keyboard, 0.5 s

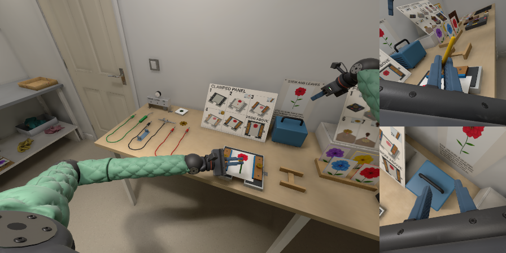R 645 352 750, -14 80 59, 89 -16 43, 40. L 219 533 484, 100 0 8, 6 62 -78, 6. Base. Head 25 35. Camera 660, 0 58 81, 100 0 0

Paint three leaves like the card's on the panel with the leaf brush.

L> a2 f13 s2 x6
